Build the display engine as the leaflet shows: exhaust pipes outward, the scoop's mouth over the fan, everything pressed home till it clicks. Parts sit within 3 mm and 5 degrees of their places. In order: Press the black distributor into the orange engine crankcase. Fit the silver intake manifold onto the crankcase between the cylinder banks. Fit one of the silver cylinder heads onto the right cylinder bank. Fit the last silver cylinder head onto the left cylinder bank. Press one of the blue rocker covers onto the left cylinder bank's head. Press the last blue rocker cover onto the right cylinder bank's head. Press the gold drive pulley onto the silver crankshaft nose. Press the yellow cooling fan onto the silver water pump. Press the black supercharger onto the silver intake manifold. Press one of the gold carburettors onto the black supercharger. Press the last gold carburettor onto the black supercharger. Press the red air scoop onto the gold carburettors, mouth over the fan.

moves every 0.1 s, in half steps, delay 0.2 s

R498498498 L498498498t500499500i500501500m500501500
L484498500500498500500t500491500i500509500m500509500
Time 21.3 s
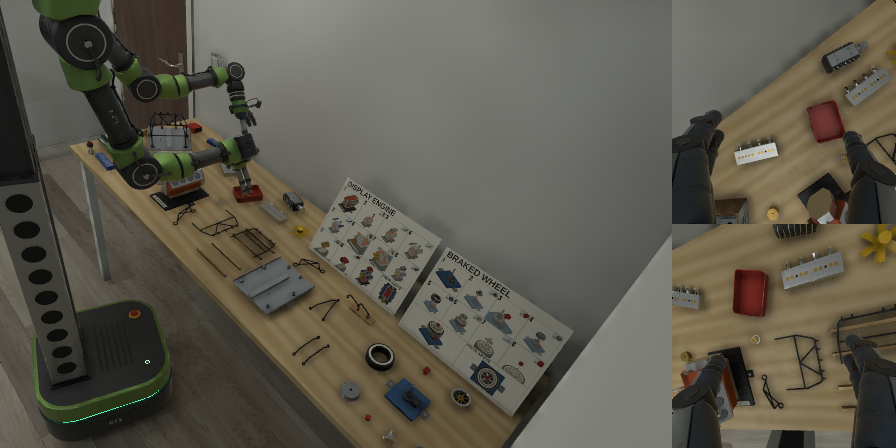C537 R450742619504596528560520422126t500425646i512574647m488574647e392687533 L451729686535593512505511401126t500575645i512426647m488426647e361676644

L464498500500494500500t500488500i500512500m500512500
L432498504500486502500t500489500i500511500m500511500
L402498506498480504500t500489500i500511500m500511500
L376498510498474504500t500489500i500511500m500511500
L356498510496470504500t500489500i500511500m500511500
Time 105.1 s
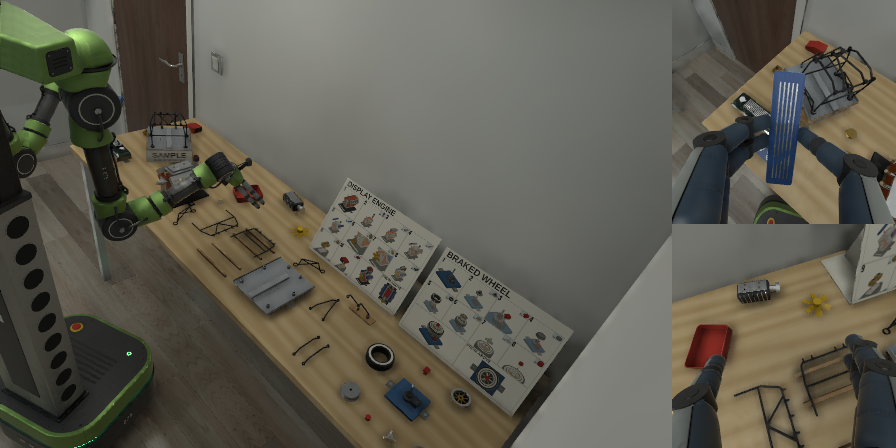C537 R463749610556576532550500413126t500425646i512574647m488574647e375733529 L317723685512577563598499481026t500522645i512479646m488478646e274732586

hold
hold
hold
hold
L516506492494504498500
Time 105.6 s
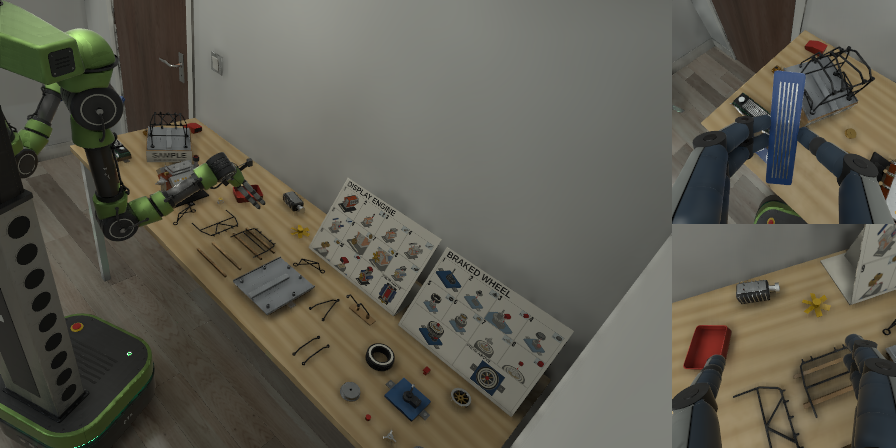C537 R464749610556577532550500413126t500425646i512574647m488574647e375733529 L318723685512577563598500481026t500522645i512479646m488478646e274732586

L536514484488510494500
L562524474480520490500
L582532468470528486500
L600540460460538482500
L612546456454544478500i500510497m500510496
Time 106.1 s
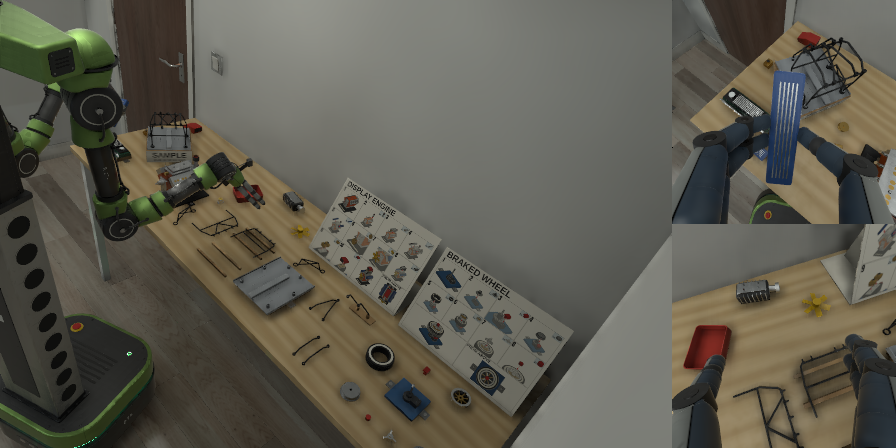C537 R464749610556577532550500413126t500425646i512574647m488574647e375733529 L325726682520581556597494474026t500522645i512479646m488478646e276731588

L618550454450548474500t500488496i500511497m500512496
L622550454446550474500t500486495i500513496m500513495
L622552454446550474500t500485495
L622554454448548474500i500513496
L616558452450546476500
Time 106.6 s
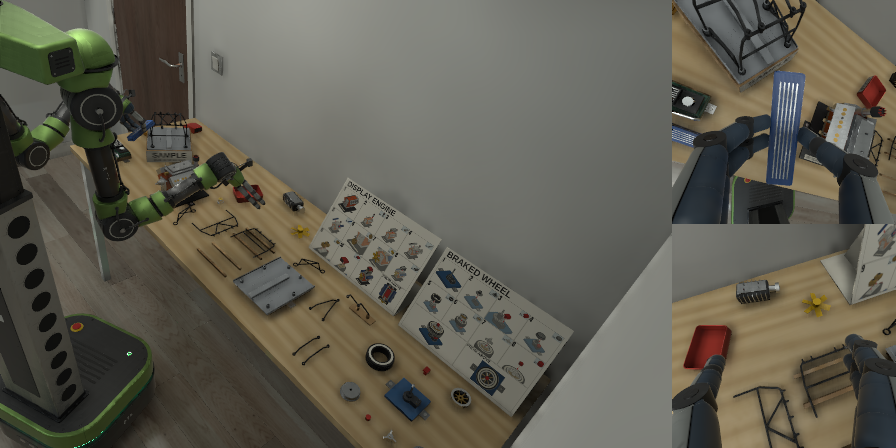C537 R464749610556577532550500413126t500425646i512574647m488574647e375733529 L351737672546588513580466451026t500522645i512479646m488479646e282727600

L608558454456540478500
L584552460468530484500
L556542468480518488500
L530530478490508494500
L514520484
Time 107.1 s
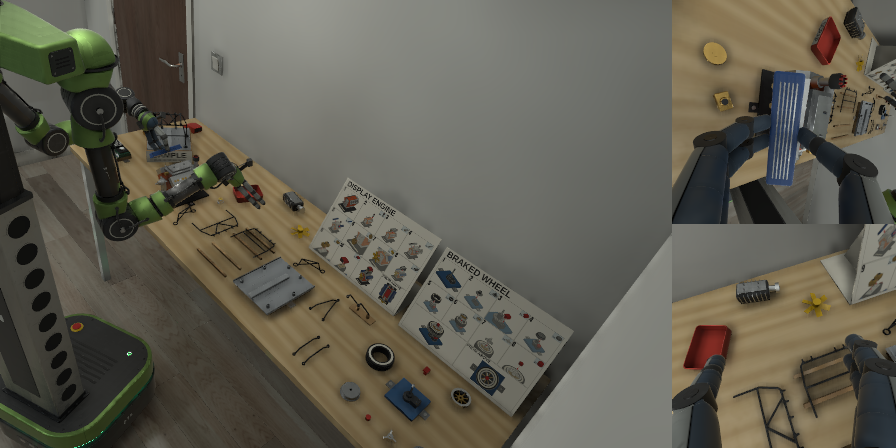C537 R464749610556577532550500413126t500425646i512574647m488574647e375733529 L374750662556578470557438446026t500522645i512479646m488479646e293720612

L506510490t500490497i500509497m500509497
L502506494
hold
hold
hold
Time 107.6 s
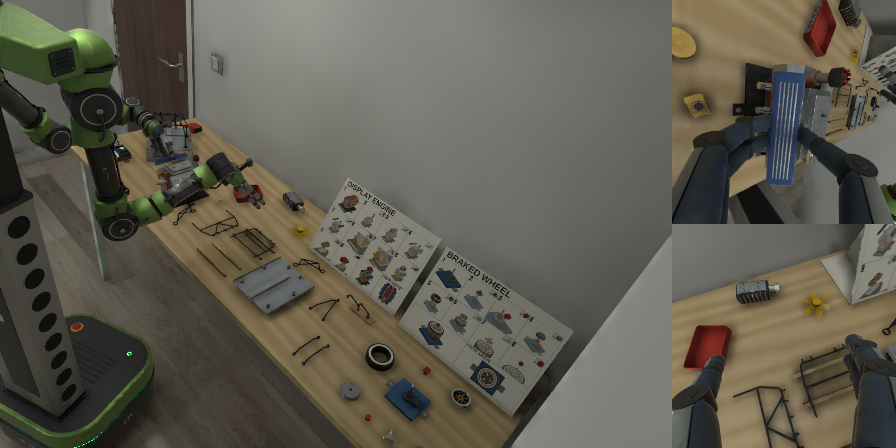C537 R464749610556577532550500413126t500425646i512574647m488574647e375733529 L378754659557576467555436447026t500522645i512479646m488479646e294720612

L500500496
L502502494502502498500
L502504494
L502504494
L500504496
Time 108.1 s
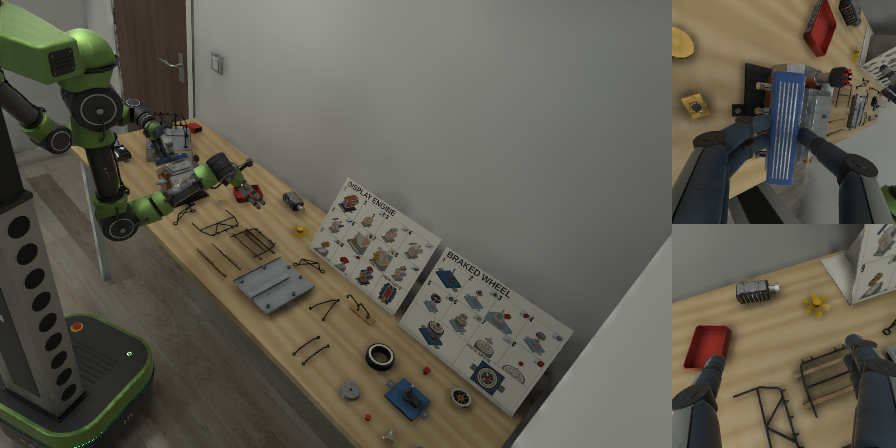C537 R464749610556577532550500413126t500425646i512574647m488574647e375733529 L378754659557575467555436446026t500522645i512479646m488479646e294720611

L502504496
L502504496
L502504494
L502506494i500510497
L504508494t500488496i500511497m500511497
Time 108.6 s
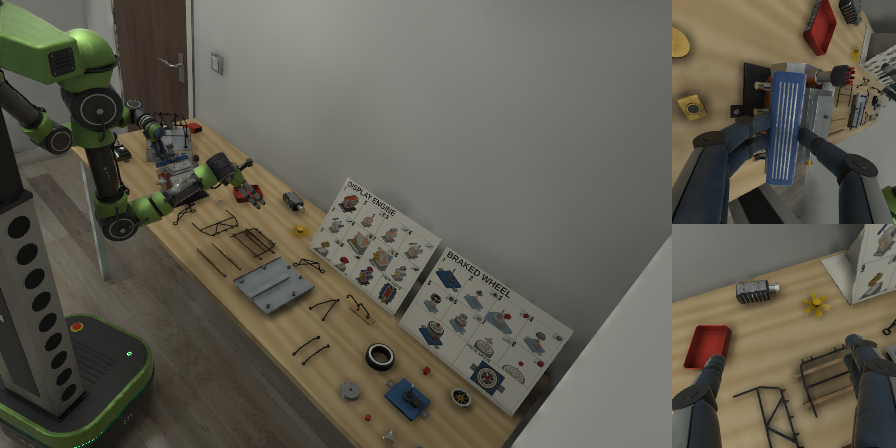C537 R464749610556577532550500413126t500425646i512574647m488574647e375733529 L379755658557575467554436446026t500522645i512479646m488479646e294720611

L502504496t500490497i500509497m500509497
Li500510497
Lt500487496i500511497m500511497
Lt500485495i500512496m500512496
Li500513496
Lt500482493i500515495m500515495
L504506494t500476490i500520493m500519493
L506510492t500475489m500520493
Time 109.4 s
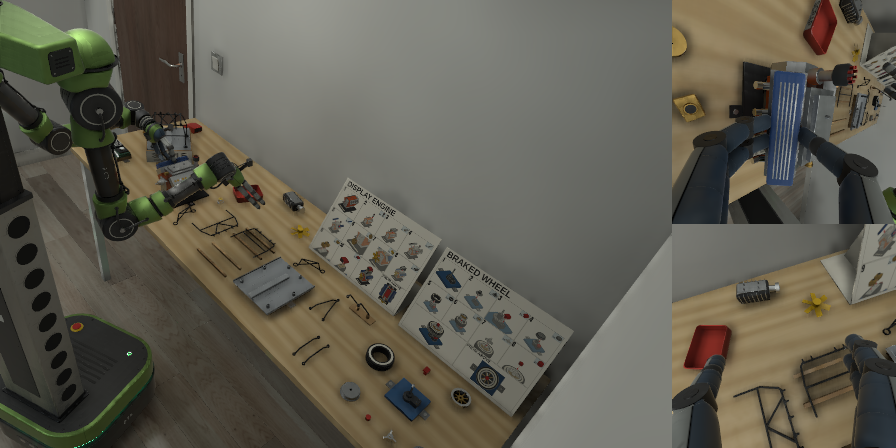C537 R464749610556577532550500413126t500425646i512574647m488574647e375733529 L379756657557575467554436446026t500522645i512479646m488479645e294720611

L508514490i500521492
L510518488
L510520486
L512522486m500519494
hold
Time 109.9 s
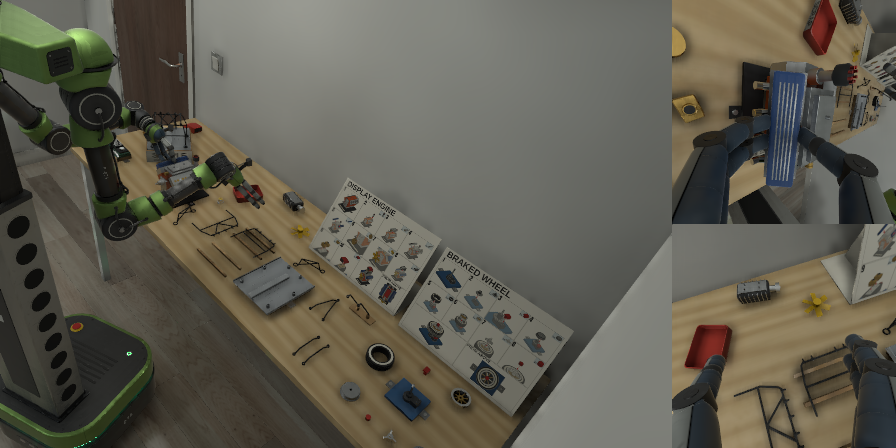C537 R463749610556576532550500413126t500425646i512574647m488574647e375733529 L379756657557575467554436446025t500521644i512479646m488479645e294720611

L512520486
hold
hold
L504508492
L498498498
L496494502
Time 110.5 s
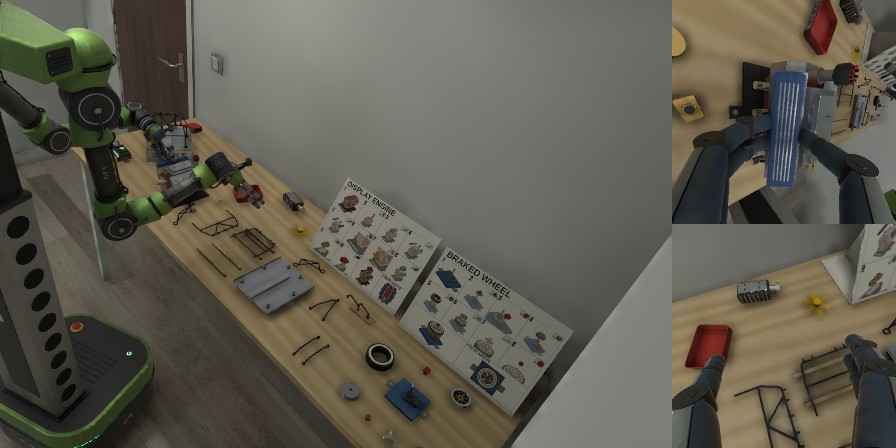C537 R463749610556576532550500413126t500425646i512574647m488574647e375733529 L379756657557576468554436445025t500522644i512480645m488480644e294720611

L496492502
hold
hold
Lm500520492
hold
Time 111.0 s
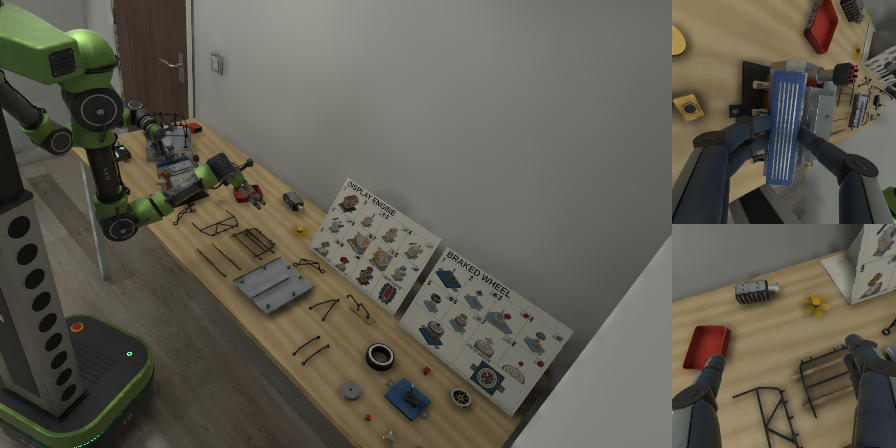C537 R464749610556577532550500413126t500425646i512574647m488574647e375733529 L379756657556576467554436446025t500521644i512479646m488479646e294720611

hold
R506490482500504500500 L498496500
R516480464500508500500 L500498500t500482493i500515495m500514495
R532466440500514500500 Lt500494498i500505499m500505499
R542456422500518500500 L498498500t500501500i500499500m500499500
R554448404500526500500 L496494502t500502500i500498500m500498500
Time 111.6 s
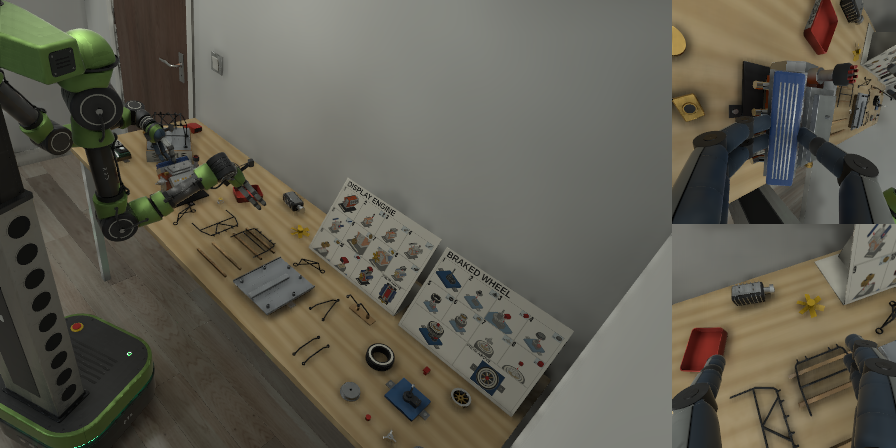C537 R467746605557577530546500411126t500425646i512574647m488574647e375733529 L379756657557576467554436446026t500522644i512479646m488479646e294720611

R560442394500530500500 L492488506t500503500i500497500m500497500
R564438388500534500500 L480480514504500500500t500503500i500496500m500496500
R564438386500534500500 L466476520514502498500t500504500i500495500m500496500
R560440390498532500500 L450478522536504496500t500512501i500488500m500488501
R556444398498530498500 L440486522560508494500t500520501i500481500m500481501
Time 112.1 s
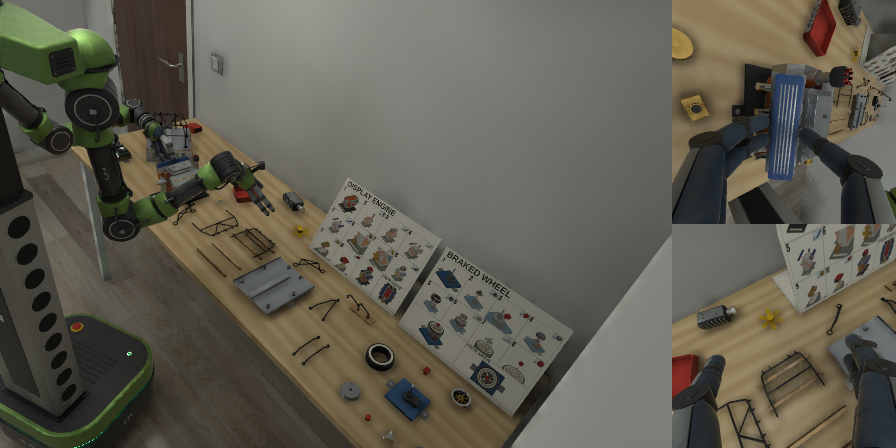C537 R480734582562577518526501404126t500425646i512574647m488574647e379733529 L377753660557576469554437444035t500526645i512474646m488474646e293720611

R546452414498524498500 L436492520576514494500t500526500i500475500m500474500
R536462430500518498500 L438498518580518494500t500528500i500472500m500472500
R524474454500510500500 L438502518580524496500t500528500i500474500m500471500
R514484474500506500500 L440508516578528498500t500525498i500476498m500472497
L442510516578530500500t500518497i500481497
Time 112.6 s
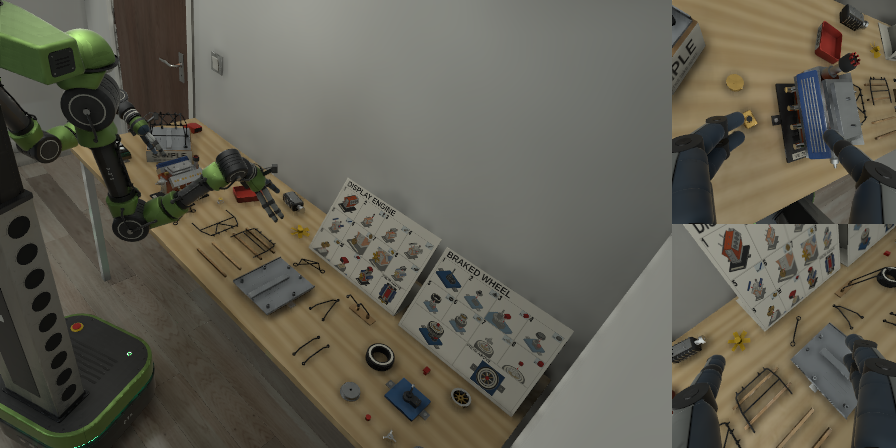C537 R490725564564577507510501401126t500425646i512574647m488574647e387732529 L364752665559580505544473415105t500562646i512440647m488439648e285726601

R500496496 L444510514578532502500t500510497i500488497
L446510516576534502500
L446510514574538506500
L448512514572542508500
R498498498 L448512514568546512500
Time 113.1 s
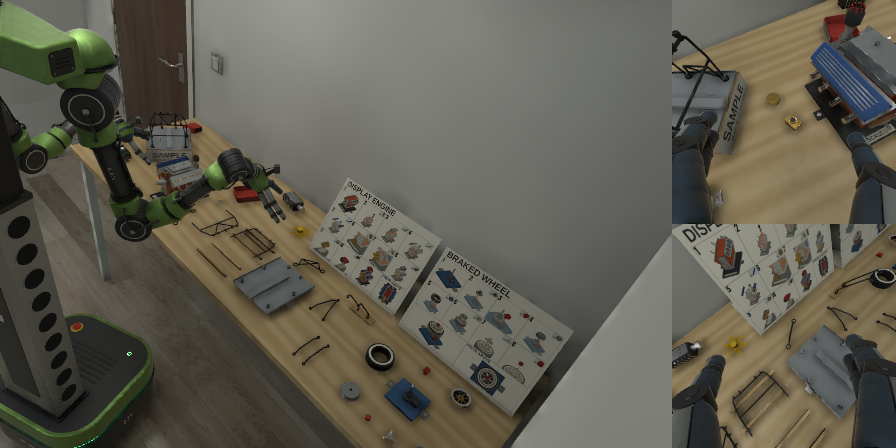C537 R491724563564577506509500400126t500425646i512574647m488574647e388732529 L352754670564569534521527406126t500580643i512422644m488421644e279731590

L450512516564550516500
L450510516562552520500
L450510516558556524500
L450510518554558528500
L450510518548560530500
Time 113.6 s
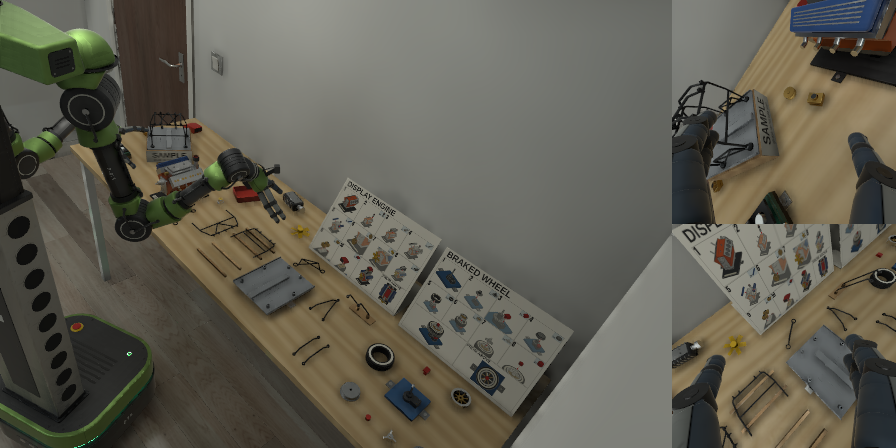C537 R491724563564577506509500400126t500425646i512574647m488574647e388732529 L341757673571558540483569430126t500580643i512421644m488421644e275732585

L450510518544562534500
L450508518538564536500
L450508520534566540500
L450508520530566542500
L450508520528566544500
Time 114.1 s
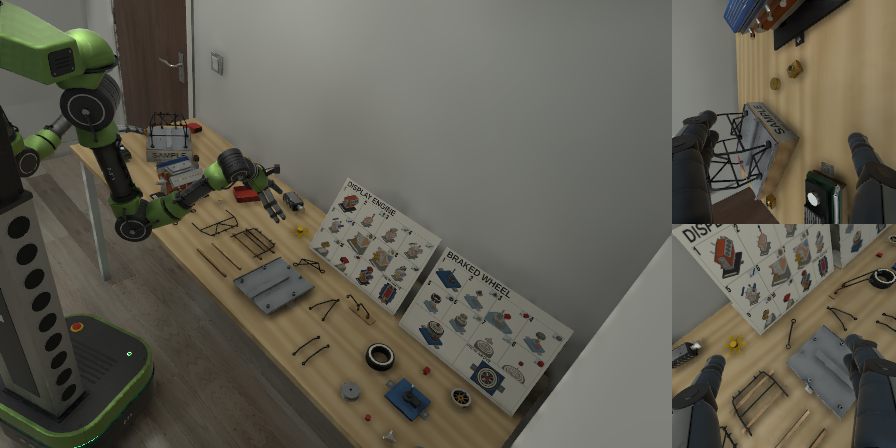C537 R491724563564577506509500400126t500425646i512574647m488574647e388732529 L330759677571565525440576474126t500580643i512421644m488421644e276731588

L450508518526566546500
L450508520522566548500
L450510518516564550500
L450510520512564552500
L450512520508562556500
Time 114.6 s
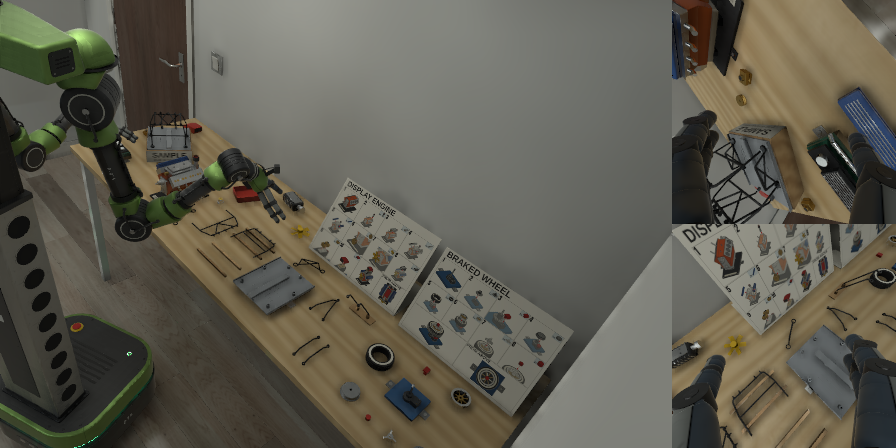C537 R491724563564577506509500400126t500425646i512574647m488574647e388732529 L319762682553585506417550523126t500580643i512421644m488421644e278729595

L448514522504560558500
L448518520500558560500
L446522520496554560500
L454526518492546556500
L460528516492536548500
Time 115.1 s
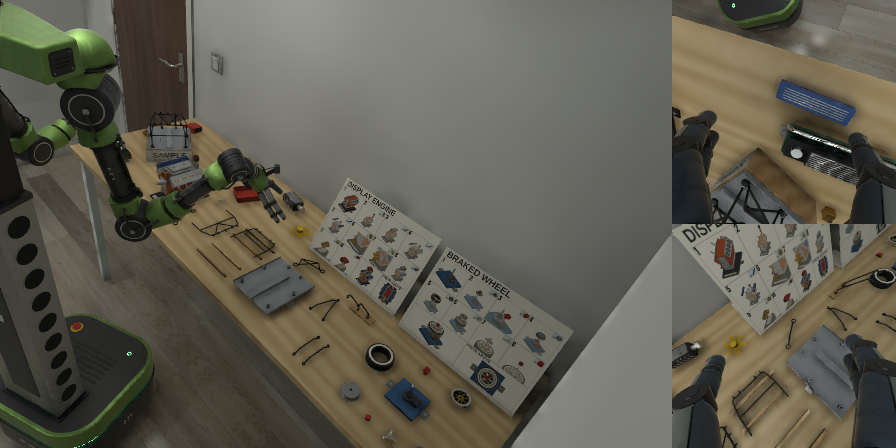C537 R491724563564577506509500400126t500425646i512574647m488574647e388732529 L307766686512599492423514562126t500580643i512421644m488421644e282727601

L474528510494524532500
L484524504
L494516500
hold
hold
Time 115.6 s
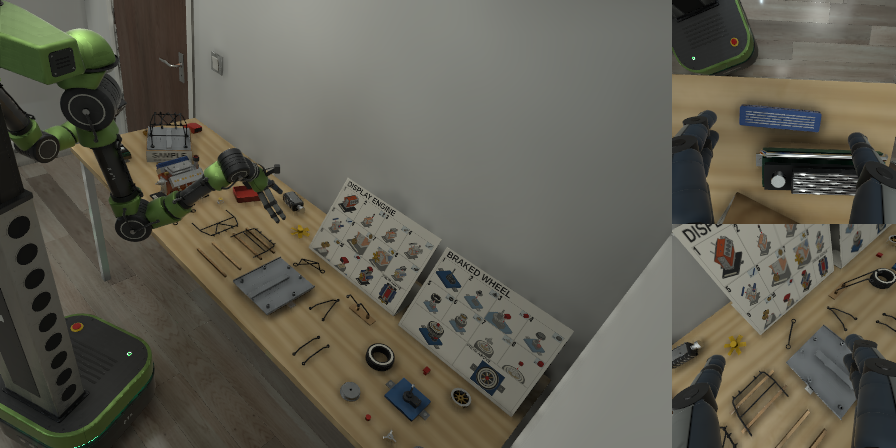C537 R491724563564577506509500400126t500425646i512574647m488574647e388732529 L301771688487598488433500575126t500580643i512421644m488421644e285726603

hold
L500510496
L498520494
L498530492
L498536492502502502500
L500538492
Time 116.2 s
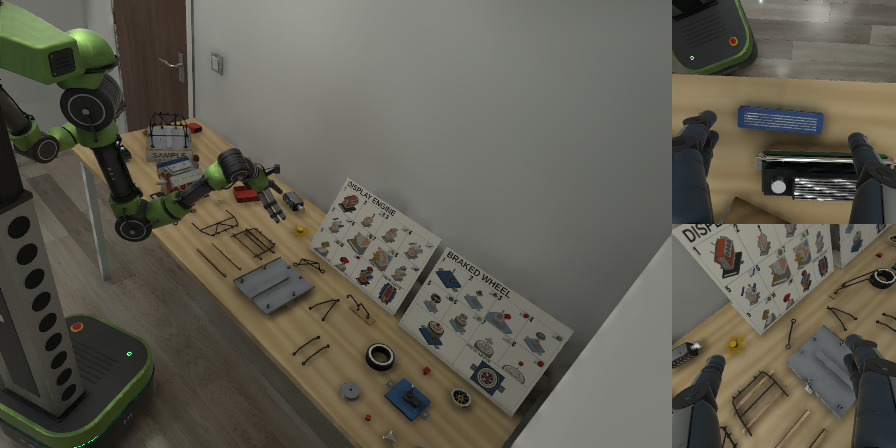C537 R491724563564577506509500400126t500425646i512574647m488574647e388732529 L301774688487599488433500574126t500580643i512421644m488421644e284726603

L500540494
L498534496
L498528498t500498501i500502501m500502501
L498520498t500496502i500504502m500506503
L498512500t500498501i500502501m500502501
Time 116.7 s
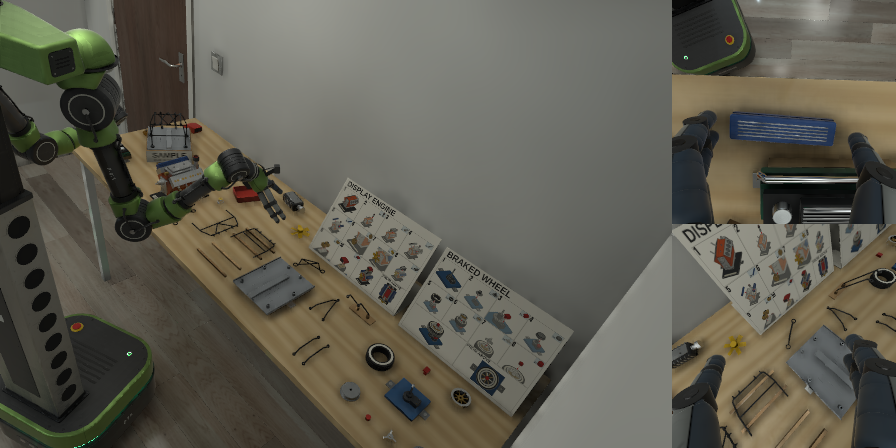C537 R491724563564577506509500400126t500425646i512574647m488574647e388732529 L301782687486598489434499575126t500580643i512421644m488421644e284727601

L498506498t500495502i500505502m500505502
Lt500501500i500499500m500499499
L498500498t500501500i500499500
Lt500493501i500506501m500506500
Lt500490501i500506501
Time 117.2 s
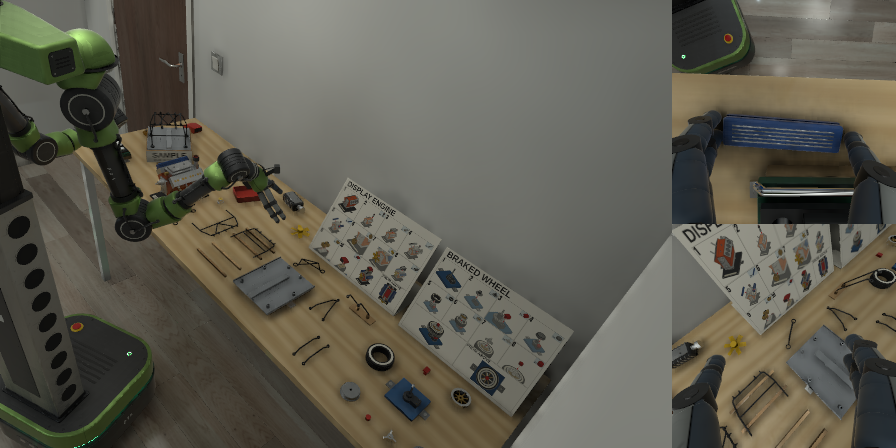C537 R491724563564577506509500400126t500425646i512574647m488574647e388732529 L301785687486598489434499575126t500577644i512424646m488425646e284727601

Lt500493501i500504501m500507501
Lt500501500i500502500m500501500
Lt500493503i500506502m500507503
Lt500485504i500512503m500513503
Lt500478504i500515504m500517504
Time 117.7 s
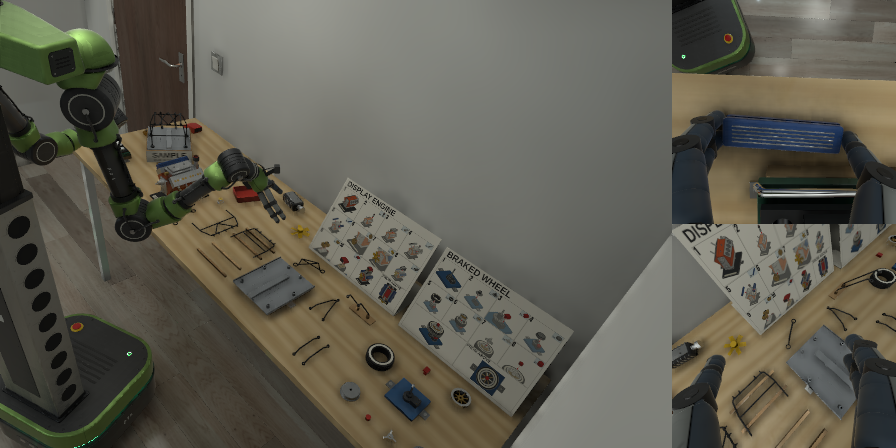C537 R491724563564577506509500400126t500425646i512574647m488574647e388732529 L301785687486598489434499575125t500571645i512430647m488430646e284727601

Lm500517504
L498496500i500515504m500518504
L498492500i500516504
L498482500
L498472498
L498464498
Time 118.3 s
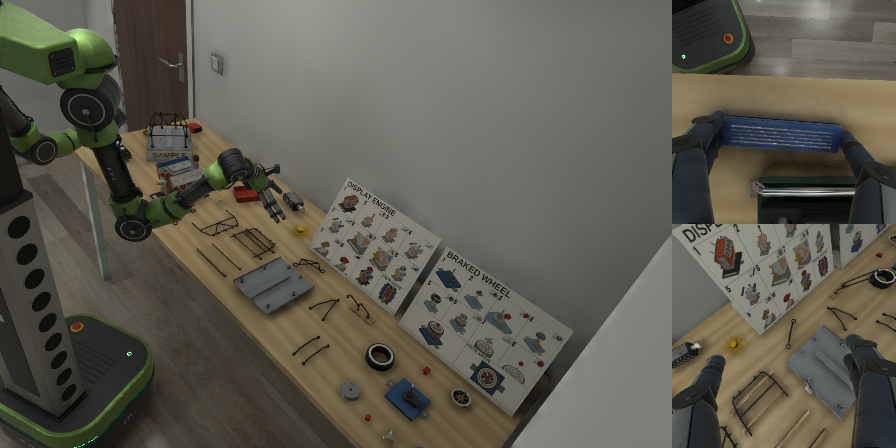C537 R491724563564577506509500400126t500425646i512574647m488574647e388732529 L301784687486598489434499575121t500568646i512430647m488430646e284727601

L498458498
L498460498
L500466498
L500476498
hold
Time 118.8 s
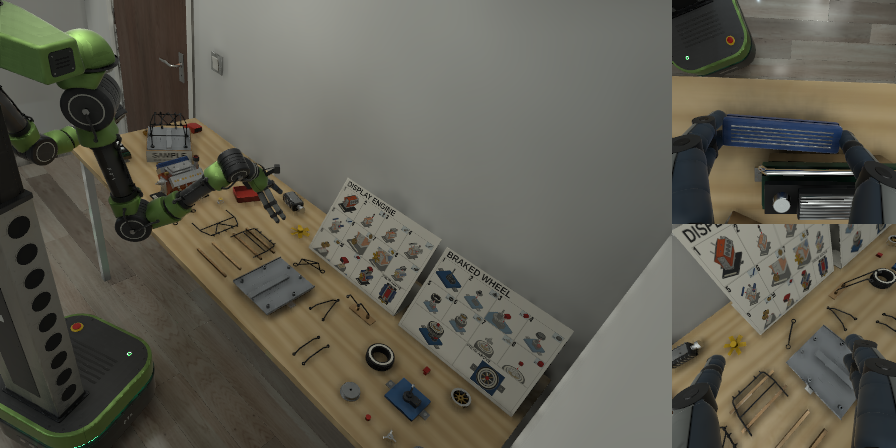C537 R491724563564577506509500400126t500425646i512574647m488574647e388732529 L301777687487599489434499575121t500568646i512430647m488430646e284727601

L498494500
hold
hold
hold
L506484494500502500500t500491502i500508502m500509502
L516466490500506502500t500498500i500501500m500503501
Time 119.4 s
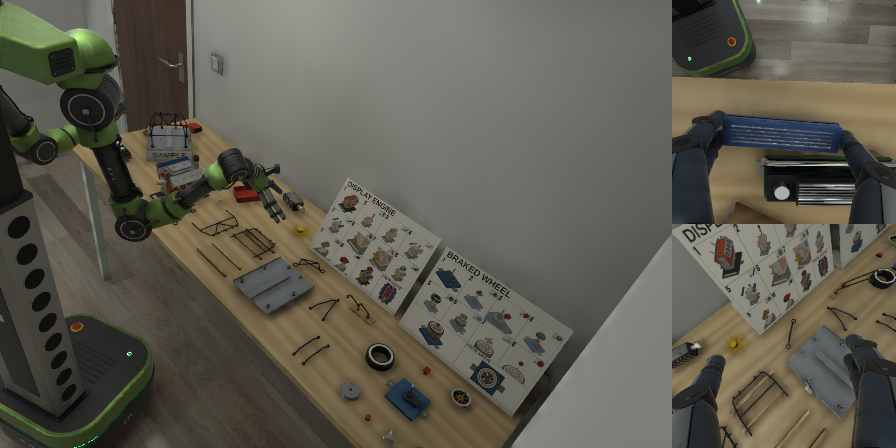C537 R491724563564577506509500400126t500425646i512574647m488574647e388732529 L301774687486598489434499575121t500568646i512430647m488430646e284726601

L536444478500516508500t500490502i500507502m500509502
L556428468500524512500t500481504i500513504m500515504
L578412456500534518500t500478504i500516504m500517504
L590404450500538522500m500518504
L598404446500544524500i500517504
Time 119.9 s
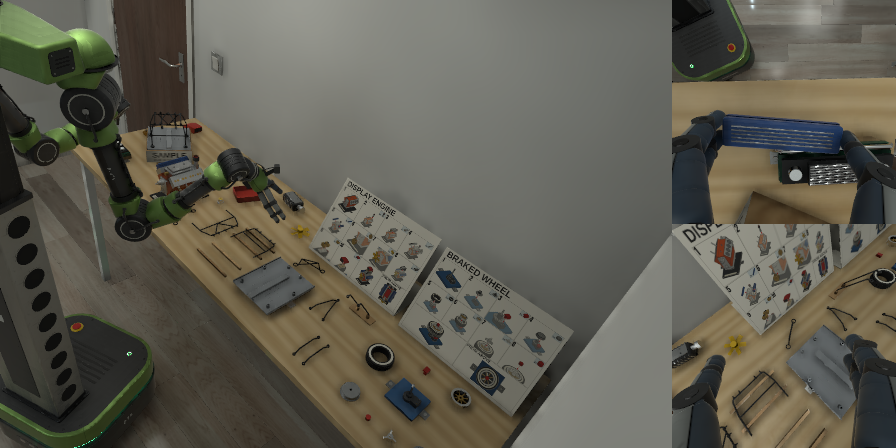C537 R491724563564577506509500400126t500425646i512574647m488574647e388732529 L307766684482598491440497580122t500568645i512430647m488430646e286726600

L604410442500546524500
L610422438498548526500
L616434436498550526500
L620448432500550526500
L624462430500552526500
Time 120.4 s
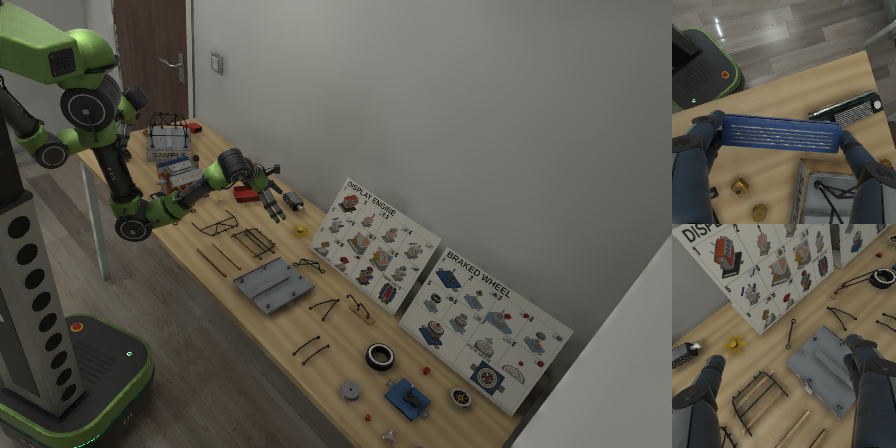C537 R491724563564577506509500400126t500425646i512574647m488574647e388732529 L330745671461592501474488596121t500567646i512430647m488430646e299724597

L626478426500552526500
L628490426500552528500
L628498426500550526500
L628504426500550526500
L628510426500550524500
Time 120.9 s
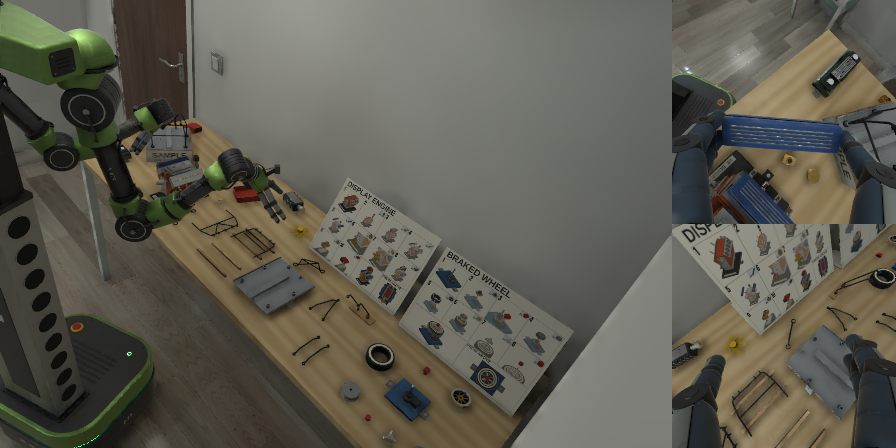C537 R491724563564577506509500400126t500425646i512574647m488574647e388732529 L358738656446582520516486598121t500567646i512430647m488430646e313720590

L628516426500550524500
L626522428500548524500
L624528428500546522500
L618538434500542520500
L604546442500536516500
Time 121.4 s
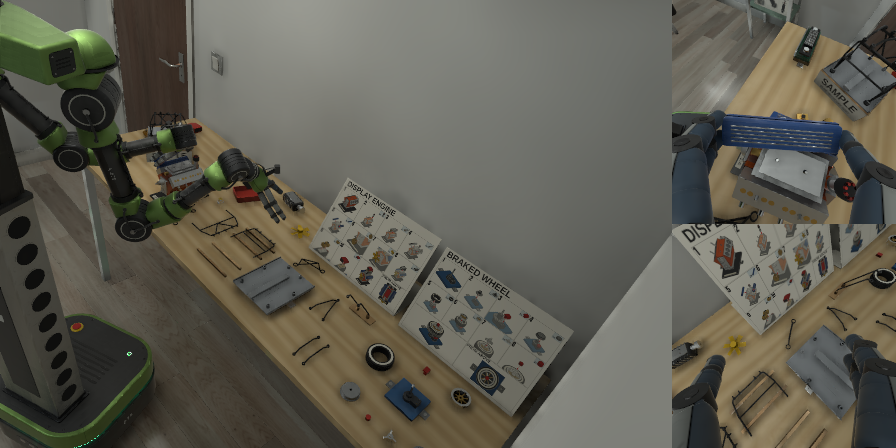C537 R491724563564577506509500400126t500425646i512574647m488574647e388732529 L384741643442572539550492587121t500567646i512430647m488430646e325714584

L570548464498528512500
L536546486498518506500
L508536502
L494524508
L490512508
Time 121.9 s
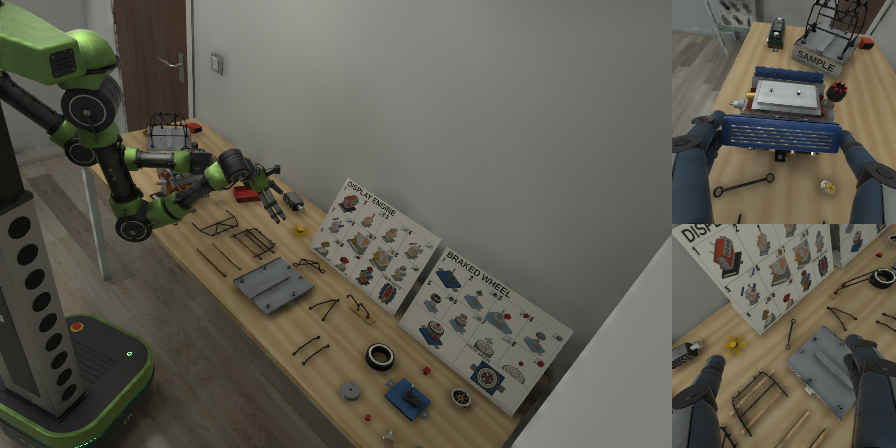C537 R491724563564577506509500400126t500425646i512574647m488574647e388732529 L405751632445564554571501571121t500567646i512430647m488430646e338704578

L492506504
hold
hold
hold
hold
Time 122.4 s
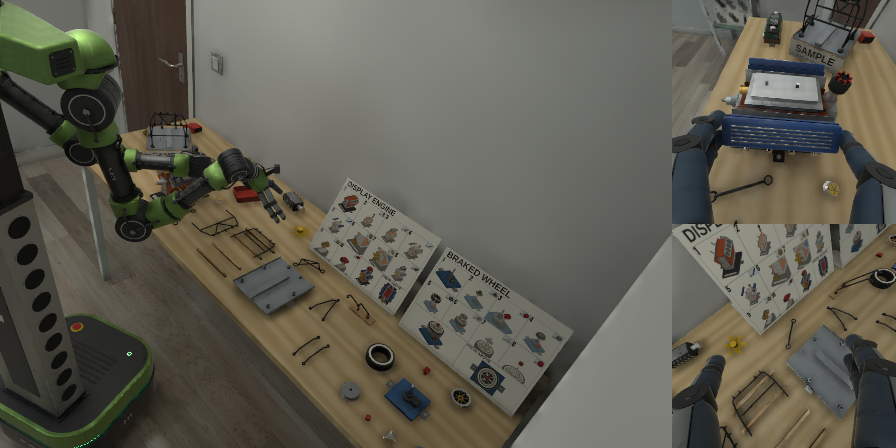C537 R491724563564577506509500400126t500425646i512574647m488574647e388732529 L404753634446564554571501570121t500567646i512430647m488430646e337704579

hold
hold
L496498500
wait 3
L494500500
L494502502502500500500
L494504502
L494504502
L494504502
